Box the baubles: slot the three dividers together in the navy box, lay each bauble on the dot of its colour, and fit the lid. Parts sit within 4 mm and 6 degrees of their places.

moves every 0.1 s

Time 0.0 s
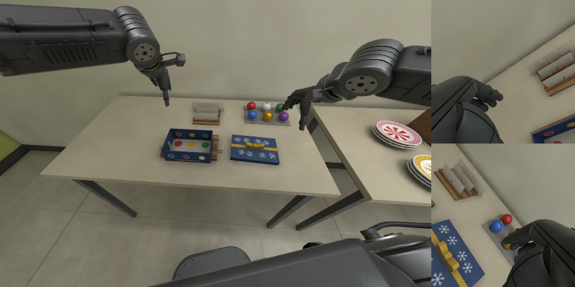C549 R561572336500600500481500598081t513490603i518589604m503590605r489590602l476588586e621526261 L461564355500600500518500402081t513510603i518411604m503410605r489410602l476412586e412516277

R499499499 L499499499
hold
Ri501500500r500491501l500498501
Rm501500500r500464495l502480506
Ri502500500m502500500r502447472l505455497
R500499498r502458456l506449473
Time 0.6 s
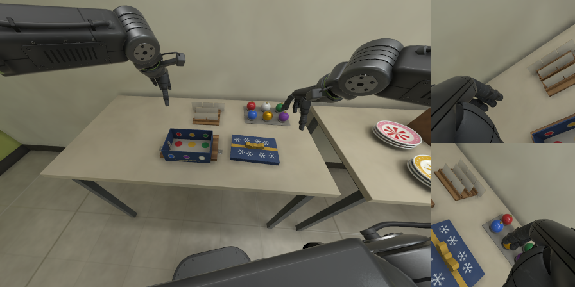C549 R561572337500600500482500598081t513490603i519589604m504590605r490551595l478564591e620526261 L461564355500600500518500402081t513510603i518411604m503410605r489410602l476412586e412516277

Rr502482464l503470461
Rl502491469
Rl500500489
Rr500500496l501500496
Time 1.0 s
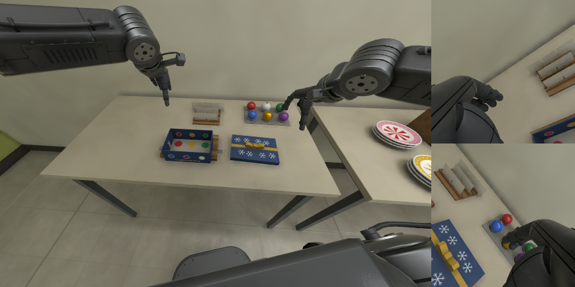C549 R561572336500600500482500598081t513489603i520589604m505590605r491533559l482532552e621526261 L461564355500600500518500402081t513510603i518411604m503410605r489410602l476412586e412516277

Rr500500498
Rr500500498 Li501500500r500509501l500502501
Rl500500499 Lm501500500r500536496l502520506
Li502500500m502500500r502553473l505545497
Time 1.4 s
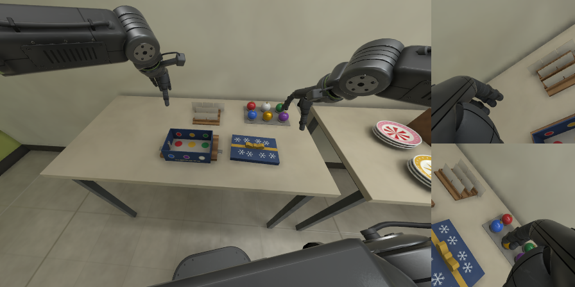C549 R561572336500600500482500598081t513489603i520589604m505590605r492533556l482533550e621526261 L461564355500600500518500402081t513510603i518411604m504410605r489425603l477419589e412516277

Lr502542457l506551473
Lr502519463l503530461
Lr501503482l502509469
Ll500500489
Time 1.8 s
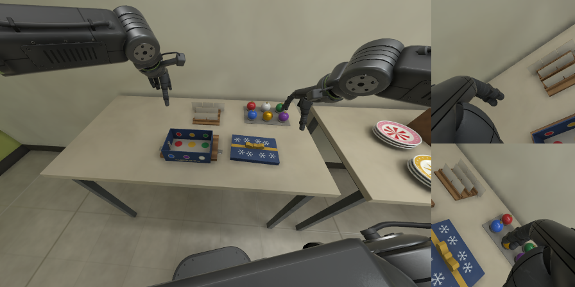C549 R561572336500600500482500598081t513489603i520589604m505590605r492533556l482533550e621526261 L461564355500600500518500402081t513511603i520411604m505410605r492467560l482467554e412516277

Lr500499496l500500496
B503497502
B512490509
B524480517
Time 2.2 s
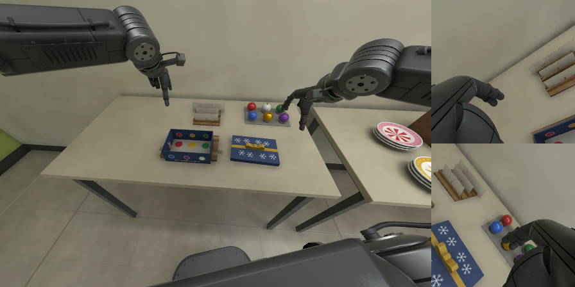C549 R561571337500600500482500598081t513489603i520589604m505590605r492533556l482533550e621526263 L461563356500600500518500402081t513511603i520411604m505410605r492466556l482467551e413516279

B535472524
B542466529
L502501502 B544464531
B542466529
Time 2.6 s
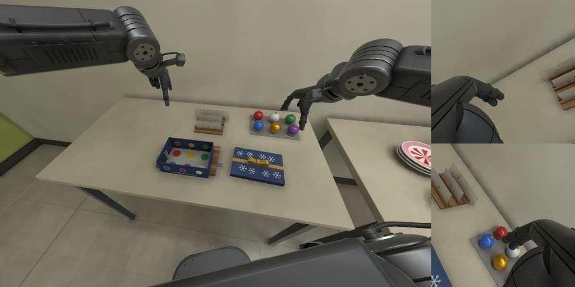C549 R561572337500600499482501598081t513489603i520589604m505590605r492533556l482533550e620525261 L461564355500600500518500402081t513511603i520411604m505410605r492466556l482467550e412516277

B536471525
B528478519
B516486512
hold
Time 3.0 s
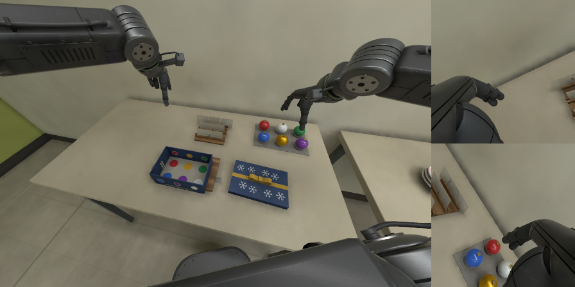C550 R561572336500600499482501598081t513489603i520589604m505590605r492533556l482533550e620525259 L461564354500600500519500402081t513511603i520411604m505410605r492466556l482467550e411516275

hold
hold
hold
hold
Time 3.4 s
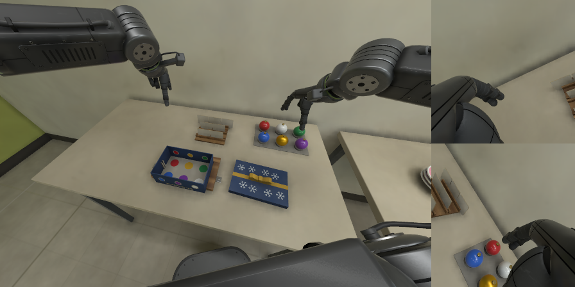C549 R561572337500600500481500598081t513489603i520589604m505590605r492533556l482533550e621526262 L461564355500600500518500402081t513511603i520411604m505410605r492466556l482467550e412516278

hold
hold
hold
hold
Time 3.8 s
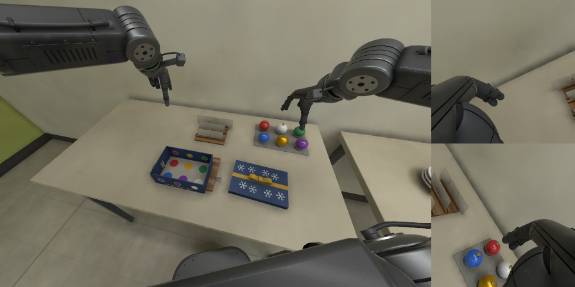C549 R561572336500600500482500598081t513489603i520589604m505590605r492533556l482533550e621526261 L461564355500600500518500402081t513511603i520411604m505410605r492466556l482467550e412516277

hold
hold
hold
hold
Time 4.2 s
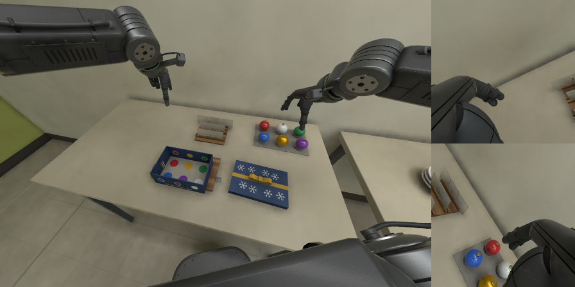C549 R561572336500600500482500598081t513489603i520589604m505590605r492533556l482533550e621526261 L461564355500600500518500402081t513511603i520411604m505410605r492466556l482467550e412516277

L493503501500504500500t500496501i500507501m500504500
L485507504500508500500t500490501i500513501m500510500
L476513508500513500500t500489501i500514500m500512500
L468518510500517500500t500487500i500511500m500512500
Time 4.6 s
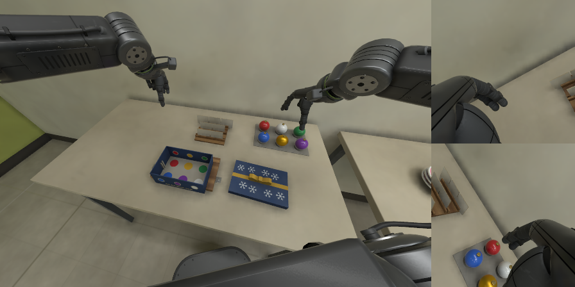C549 R561572336500600500482500598081t513489603i520589604m505590605r492533556l482533550e620526261 L456567357500600499508500400064t513500605i520426605m505421605r492466556l482467550e409519277

L464520511501519500500t500488500i500512500m500512500
L463521512501521499500t500488500i500505500m500512500
L463521512501521499500t500495500i500505500m500505500
L464520512501520500500t500496500m500504500
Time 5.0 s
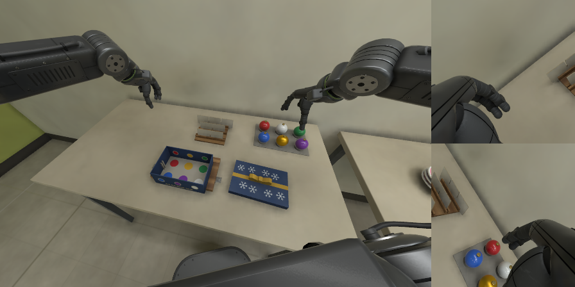C549 R561572336500600500482500598081t513489603i520589604m505590605r492533556l482533550e621526261 L444574361500600500484500401042t513488605i520434605m505433605r492466556l482467550e400528275

L470517510501516500500t500496500i500503500
L477512507501512500500t501483497i499509499m500509498r500500498l501500498e494514501
L487507503t500498500i500501500m500502500r500500499l501500500
Lt500504500i500498500m500499500r500500501
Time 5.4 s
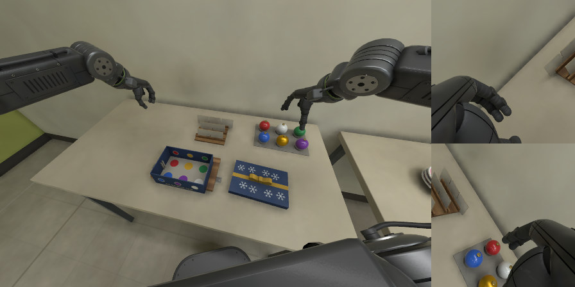C549 R561572336500600500482500598081t513489603i520589604m505590605r492533556l482533550e621526261 L437578364500600500471501404029t513480604i519439605m505438605r492466555l482467550e397533274

L498500499500501500500r500500501
hold
hold
L500500499
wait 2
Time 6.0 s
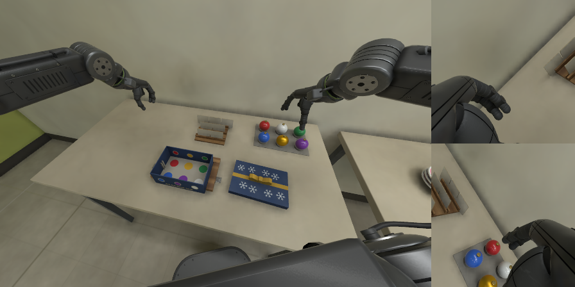C549 R561572336500600500482500598081t513489603i520589604m505590605r492533556l482533550e621526261 L437578364500600500471500404038t513486604i520436605m505436605r492466556l482467550e397534274

L501499498
hold
L500499498
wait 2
R500499499
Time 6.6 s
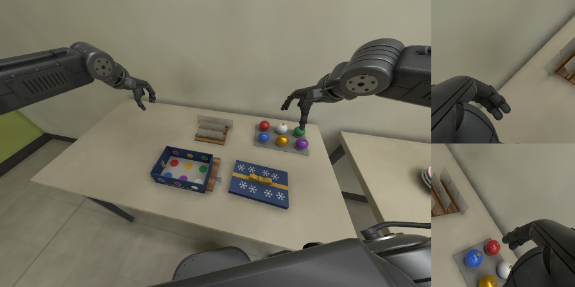C549 R561572336500600500482500598081t513489603i520589604m505590605r492533556l482533550e621526261 L437578364500600500471500404038t513486604i520436605m505436605r492466556l482467550e397534274

R504500501500502502500
R510501504500506505500
R518502508499510509500e507516496
R524505512499514514500e509523494
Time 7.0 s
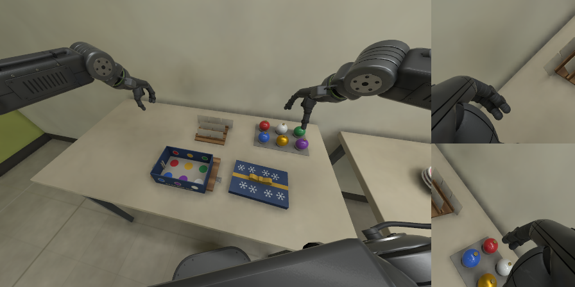C549 R565572338493600499489500599081t513489603i520589604m505590605r492533556l482533550e622529260 L437578364500600500471500404038t513486604i520436605m505436605r492466556l482467550e397534274

R529510516498517518500
R531517520496520521500
R528526523494521524500e508551505
R520536527491521527500e504558512
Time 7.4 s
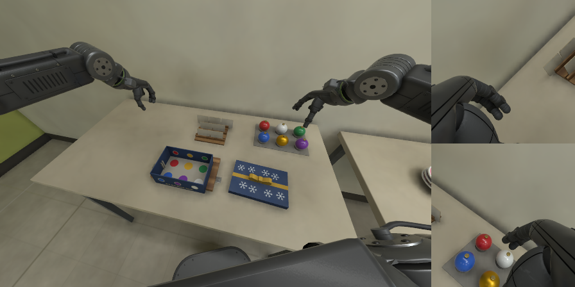C549 R574578346467594499511505599081t513489603i520589604m505590605r492533556l482533550e626542259 L437578364500600500471500404038t513486604i520436605m505436605r492466556l482467550e396534274

R505545530489519528500e498565522
R487552534487516528500e489565533
R464554538485512526500e478561546
R440552541484507522500e466553559
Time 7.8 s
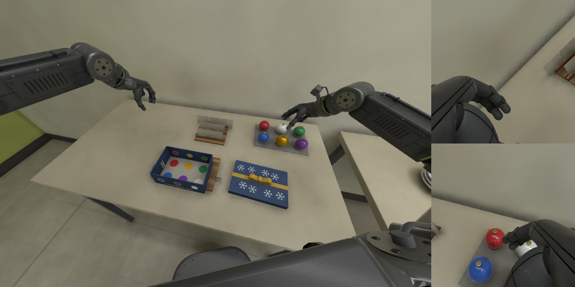C549 R568595358438578493523527593081t513489603i520589604m505590605r492533556l482533550e623563268 L437578364500600500471500404038t513486604i520436605m505436605r492466556l482467550e396534274

R420545542484503516500e455538569
R405535540485499509500e445520574
R398523537488496501500e437501575
R399510533492495493500e430482573
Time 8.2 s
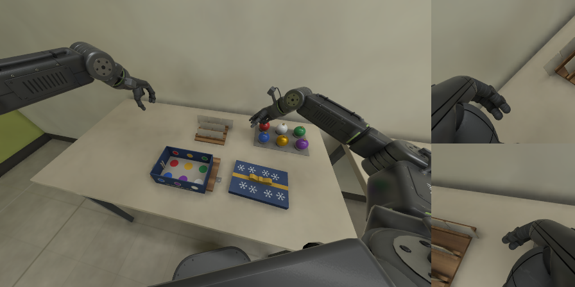C549 R537607370430568478518546587081t513489603i520589604m505590605r492533556l482533550e607573291 L437578364500600500471500404038t513486604i520436605m505436605r492466556l482467550e396533274

R406498531497495486500e426467565
R418489529502496480500e424454555
R433484528507497476500e424447544
R448483527511496472500e424446531
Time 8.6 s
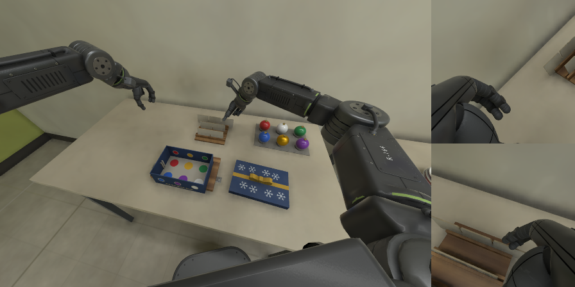C549 R511605380448582476523540589081t513489603i520589604m505590605r492533556l482533550e583559311 L437578363500600500471500404038t513486604i520436605m505436605r492466556l482467550e397533274

R461483526514496471500e427451521
R471484525515494470500e430460512
R479484522515494472500e436467506
R484484519514494475500e444475501
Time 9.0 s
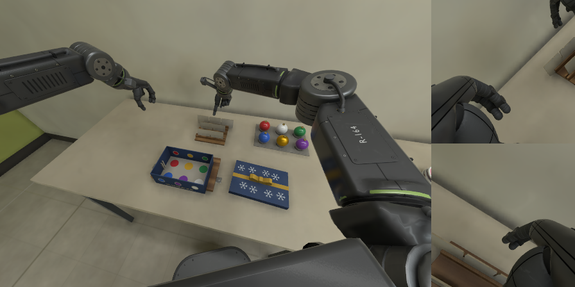C549 R502601389480597488526517595081t513489603i520589604m505590605r492533556l482533550e560545317 L437578364500600500471500404038t513486604i520436605m505436605r492466556l482467550e397533274

R488483516513494479500e454481498
R492484512511495483500e464486497
R495487508508497488500e474492497
R498492504505498493500
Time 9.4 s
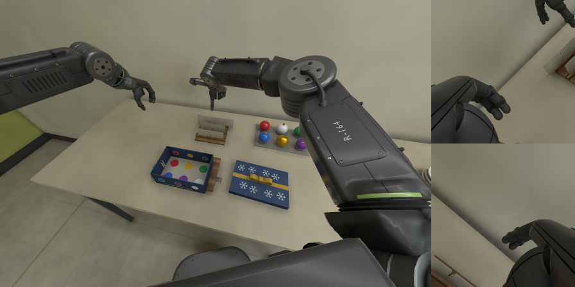C549 R500596394499600499523502597081t513489603i520589604m505590605r492533556l482533550e547539316 L437578363500600500471500404038t513486604i520436605m505436605r492466556l482467550e397533274

hold
hold
hold
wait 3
R501499497
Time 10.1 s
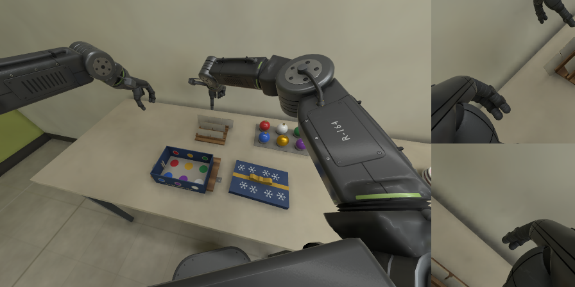C549 R500596394500600500522500598081t513489603i520589604m505590605r492533556l482533550e546538315 L437578363500600500471500404038t513486604i520436605m505436605r492466556l482467550e397533274

hold
hold
hold
hold
R501509499t500505501i500492501m500494500
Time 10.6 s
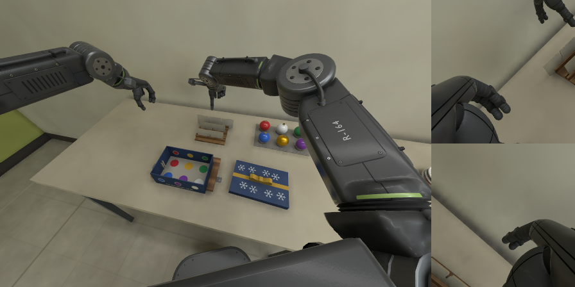C549 R500596394500600500522500598081t513490603i520588604m505589605r492533556l482533550e546538315 L437578363500600500471500404038t513486604i520436605m505436605r492466556l482467550e397533274

R501518499t500511501i500486501m500489500e499516503
R501521499t500511501i500487500m500488500e500519503
R501517499t500512500i500489500m500488500
R501514498t500512500i500488500m500488500
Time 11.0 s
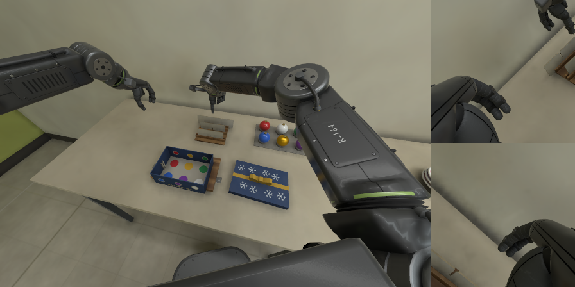C549 R500602394500600500522500598056t513504605i520571605m505574605r492533556l482533550e547542316 L437578363500600500471500404038t513486604i520436605m505436605r492466556l482467550e397533274

R501512498t500512500i500488500m500488500 L501499498
R501512498t500512500i500488500m500488500
R501512499t500511500i500495500m500489500
R501512499t500509500i500495500m500495500
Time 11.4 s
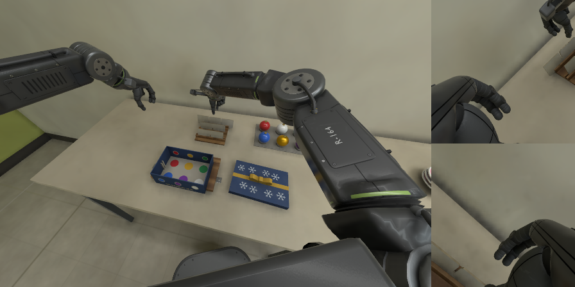C549 R500607394500600500522500598028t513518605i520559605m505559605r492533556l482533550e547545317 L437578363500600500471500404038t513486604i520436605m505436605r492466556l482467550e397533274

R501512499t500503500m500496500
R501510498i500499500m500499500
R501507498t500507498i500496499m500494498r500501498l500500499
R500505499t500502500i500499500m500499500r500501499l500501500
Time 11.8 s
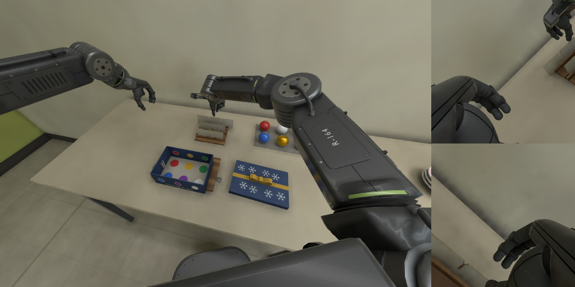C549 R500610394500600500522500598019t513524604i520555605m505555604r492534555l482533549e546547317 L437578363500600500471500404038t513486604i520436605m505436605r492466556l482467550e397533274

R501505499
R501505499l500500501
R501505498t500499500i500501500
R501504498
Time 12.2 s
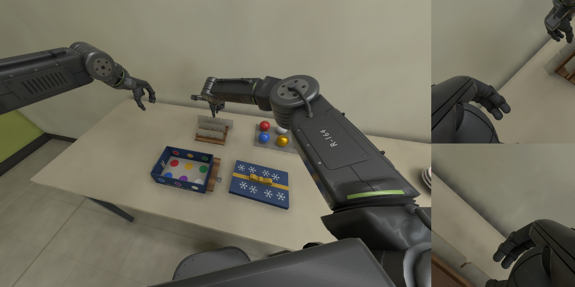C549 R500612394500600500522500598021t513522604i520556605m505556605r492534555l482533550e546548317 L437578363500600500471500404038t513486604i520436605m505436605r492466556l482467550e397533274

R501504499
hold
R501501499
hold
hold
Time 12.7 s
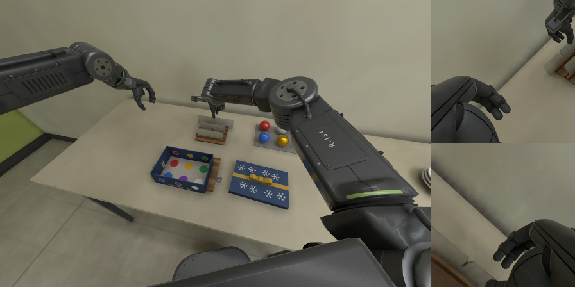C549 R500613394500600500522500598022t513522604i520557605m505556605r492534555l482533550e546549317 L437578363500600500471500404038t513486604i520436605m505436605r492466556l482467550e397533274

R501504498t500505500i500495500m500495500
R501509498
R501513498t500505500i500495500m500495500
R501514499500501501500t500504500i500495500m500495500
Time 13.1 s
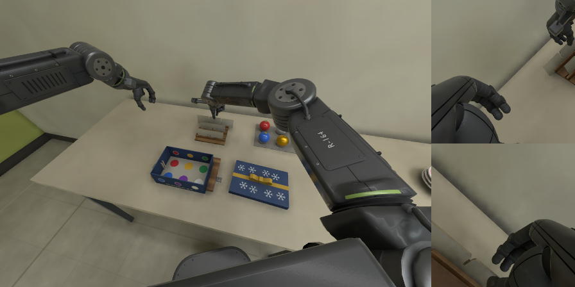C549 R500616394500600500522500598012t513527604i520552605m505552605r492534555l482533550e546550317 L437578363500600500471500404038t513486604i520436605m505436605r492466556l482467550e397533274

R501512499t500504500i500495500m500495500
R501508499t500504500i500495500m500494500
R501504498500500500500t500504500i500494500m500494500
Rt500504500i500494500m500495500
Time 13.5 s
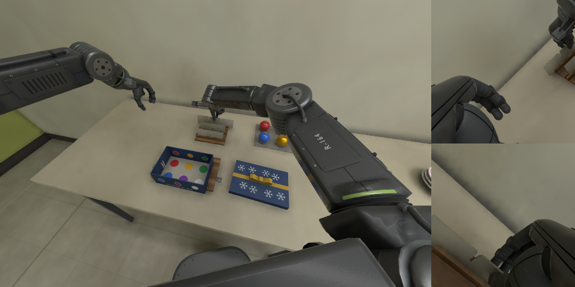C549 R500619394500600500523500597002t513531605i520546606m505545606r492534555l482533550e545553317 L437578363500600500471500404038t513486604i520436605m505436605r492466556l482467550e397533274

Rt500502500i500497500m500499500
Rt500505498i499498498m500498498l501500499
R501500499t501508497i498497498m500496497r500500497l501500498
R501498499i499498498
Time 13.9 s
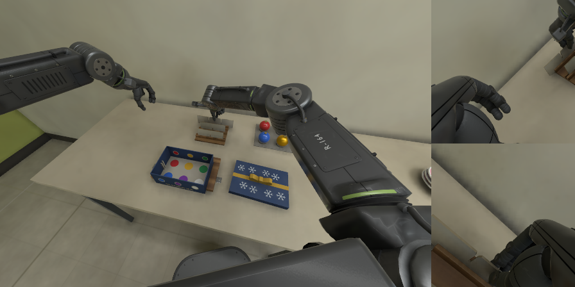C549 R500619394500600500523500597000t513532605i520543606m505544605r492534554l482533549e545553317 L437578363500600500471500404038t513486604i520436605m505436605r492466556l482467550e397533274

R501486499t501510497i500497499m499495499l500500498
R501471499r500500498l500500498
R501453497r500500498
R498443492t501510497r500500498l501500498
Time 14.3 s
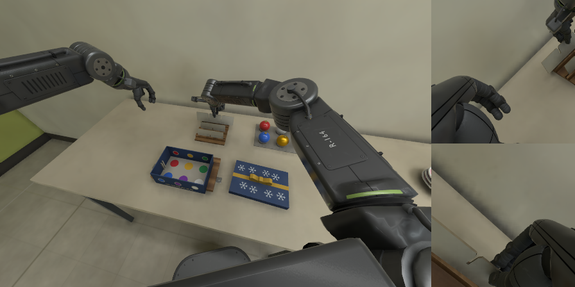C549 R500612394500600500523500597000t512531605i520542605m505543606r492534551l482533547e547549317 L437578363500600500471500404038t513486604i520436605m505436605r492466556l482467550e397533273

R491452475500498500500e513466496
R483468457500496500500r500501498l500501498e515467495
R477485442500495500500e514473495
R475495435500495500500e510478495
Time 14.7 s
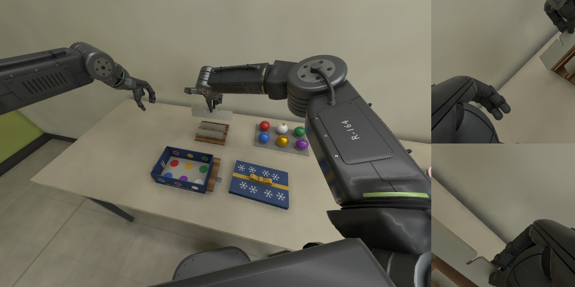C549 R496599383500600501520499598000t512531605i520542605m505543606r492535549l482534545e552537316 L437578363500600500471500404038t513486604i520436605m505436605r492466556l482467550e397533274

R474499432499494500500e503483496
R474501432499494500500e499485496
R473501432499494500500e490481494
R472501432499494500500e483478492
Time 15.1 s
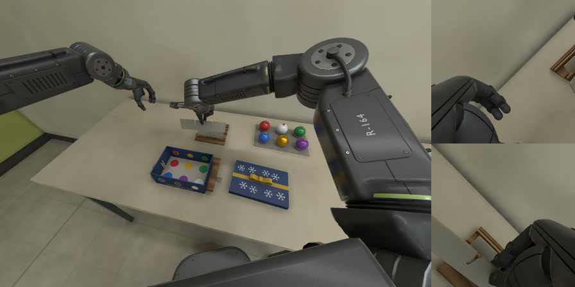C549 R486599361500600501513499599000t512531605i520542606m505543606r492535549l482534544e553531314 L437578363500600500471500404038t513486604i520436605m505436605r492466556l482467550e397533274

R473501432499494500500e479480492
R473501432499494500500e476483492
R473501432499495500500e469479488
R474501435499495500500e466481487
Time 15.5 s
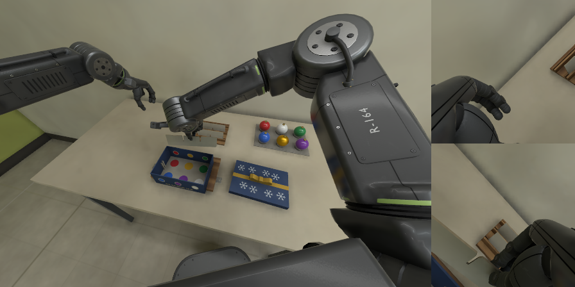C549 R477599338500600501506499600000t512532605i520542606m505543606r492535549l482534544e545523311 L437578363500600500471500404038t513486604i520436605m505436605r492466556l482467550e397533274

R478501444499496500500e470485488
R484501457499496500500e475488489
R491501474e484492492
hold
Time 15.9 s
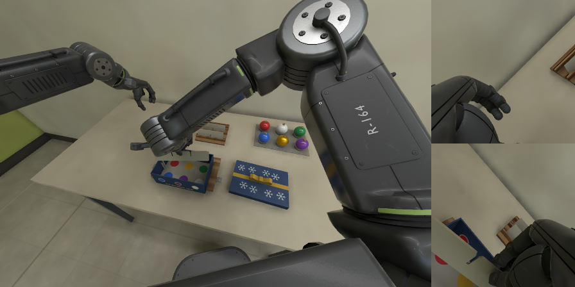C549 R471599323500600501502499600000t512532605i520542606m505543606r492535549l482534544e537518307 L437578364500600500471500404038t513486604i520436605m505436605r492466556l482467550e397533274

hold
hold
hold
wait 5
R501502500502501499500
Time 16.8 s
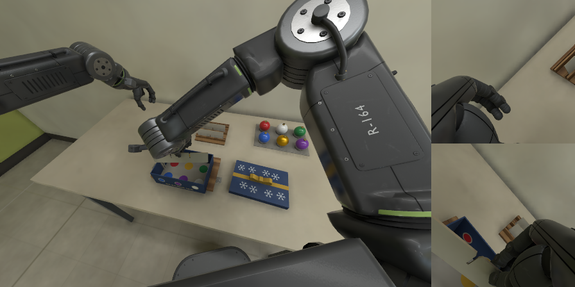C549 R471599322500600500502500600000t512532605i520542606m505543606r492535549l482534544e536517306 L437578364500600500471500404038t513486604i520436605m505436605r492466556l482467550e397533274

R500504501504501498500
R500505500504502497500
R501505500504501497500i499498499m500495497r500501499l500501499
R502508499
